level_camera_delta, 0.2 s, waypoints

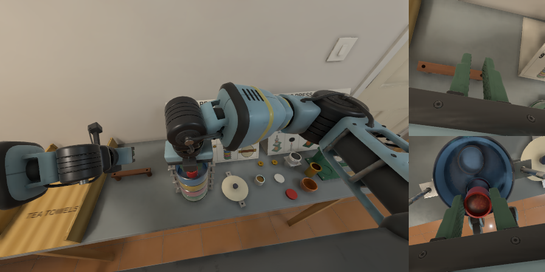R -39 363 230, -2 98 17, 100 0 10, 35. L -280 397 305, -9 73 67, 99 1 12, 17. Base. Head -7 45. Camera 569, 0 71 71, 100 0 0

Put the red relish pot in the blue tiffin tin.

R500511502500501500465 L500500500 B500500500
